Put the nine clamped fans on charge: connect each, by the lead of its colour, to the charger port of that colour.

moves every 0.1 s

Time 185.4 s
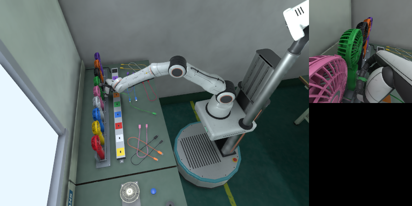C550 R401771494450587494485499599000t526552654i528580656m509564589r485561579l468559572e534671455

R500499499500501500500
R501499499500505500500t504518491i502484491
R501499500500509500500t504519491i502483491
R500499500501507500500i502482490
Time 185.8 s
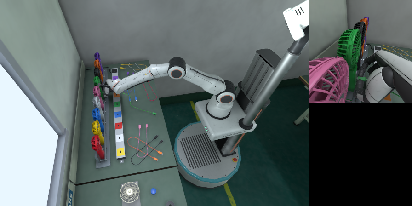C550 R401771494450587498493499600000t527553653i531580656m509564589r485561579l468559572e533672454

Ri500481489
R499498499
R498499500i504482490
R498499499
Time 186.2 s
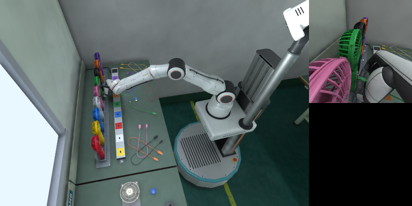C550 R401771494450587499494498600000t527553653i526580656m509564589r485561579l468559572e532674454

hold
hold
hold
hold
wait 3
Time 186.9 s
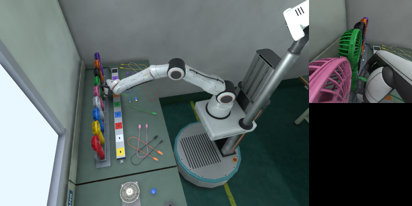C550 R401771494450587499494498600000t527553653i526580656m509564589r485561579l468559572e532674454

hold
hold
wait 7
Rt502517493i504481489
hold
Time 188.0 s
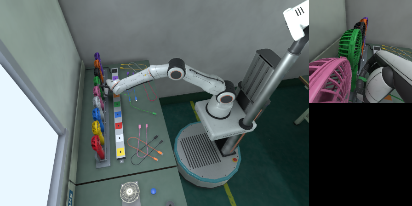C550 R401771494450587499494498600000t527553653i526580656m509564589r485561579l468559572e532674454

hold
hold
hold
hold
hold
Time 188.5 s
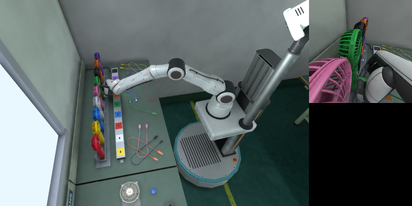C550 R401771494450587499494498600000t526553653i526580656m509564589r485561579l468559572e532674454

hold
R501499499
R502499499t503515493i504483490
R504499499
R504499498t502514494i500484490
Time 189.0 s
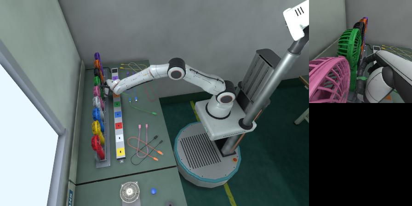C550 R402771494450587499494498600000t526553653i533580657m509564589r485561579l468559572e533673454

R502497497t501514494i493487493
Rt501512495i494488493
Rt501508496i501490495m500500499r500500499
R501499500t501505498i500493496
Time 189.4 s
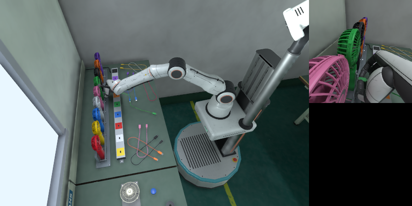C550 R402771493450587499494498600000t524553654i526580657m509564589r485561579l468559572e533672453

hold
R501499500499500501500
R500499501499501507500m500500501
R499499501498502512500
